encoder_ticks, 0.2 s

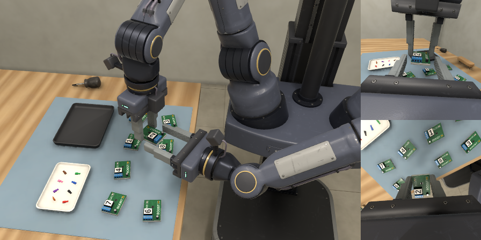R joints 27 0 3 109 -22 65 -84, 330 -401 140, -1 -2 -100, -93 36 0, 39. L joints -24 78 29 77 72 44 42, 342 -367 128, -35 -94 0, -94 35 1, 60. Torso joints 431. Camera 887 -199 692, -73 -16 -67, -21 98 0
2351,2047,2081,3283,1801,2785,1088,39,1779,2931,2382,2919,2870,2553,2525,60,431

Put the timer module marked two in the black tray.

2386,2045,2044,3266,1814,2778,1010,24,1803,2914,2377,2942,2862,2566,2523,60,431
